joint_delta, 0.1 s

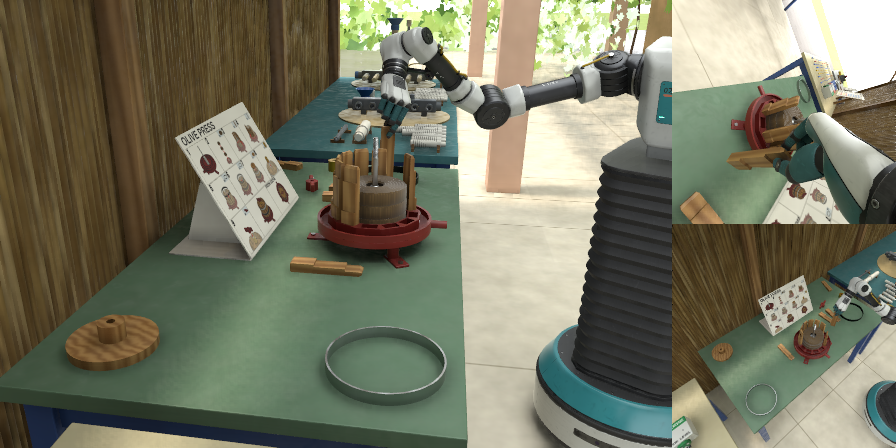R joints 67 49 70 65 -101 -67, 580 -539 214, 28 -19 -94, 58 82 0, 0, tips 16 36 124, 16 56 126, 6 45 63, -10 43 56, -22 42 50. Torso joints 213. Base. Camera 1831 358 560, -71 -61 -36, -65 76 0

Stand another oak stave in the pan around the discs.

R495499512495505518501t501510497i501489496r500500500l500500500 B500500500
